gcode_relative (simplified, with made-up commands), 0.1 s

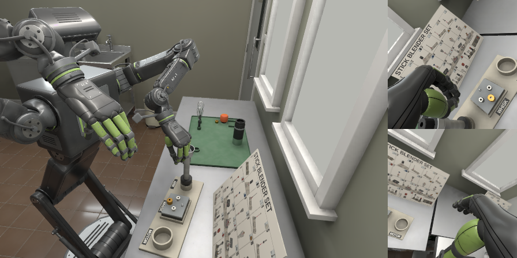R 392 -245 443, 0 0 -100, 100 0 0, 96, tips 15 -12 123, 21 106 124, 4 106 125, -13 107 122, -28 104 102. L 417 20 214, 0 0 -100, -96 29 0, 0, tips 16 -45 122, 23 -54 124, 6 -54 123, -10 -40 64, -22 -39 58. Base. Camera 709 -552 721, -32 80 -51, 92 39 3

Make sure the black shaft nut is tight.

T2 G91 G1 X1.0 Y14.4 Z11.0 A-0.1 B0.0 C3.8 S3.1
T2 M100 (thumb) -1.0 10.5 4.0
T2 M100 (index) 1.3 -4.9 2.0
T2 M100 (middle) 0.0 -4.8 2.1
T2 M100 (ring) 0.0 0.0 1.8
T2 M100 (little) -0.5 0.0 1.8
